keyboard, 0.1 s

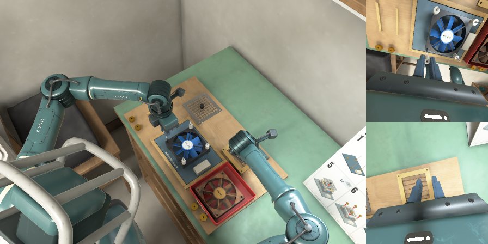R 232 969 487, 41 87 27, 56 0 -83, 26. L -87 909 552, 0 100 0, 57 0 -82, 13. Base. Camera 1854, -2 84 54, 100 3 0

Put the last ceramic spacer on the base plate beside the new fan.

R> f4 L> x13
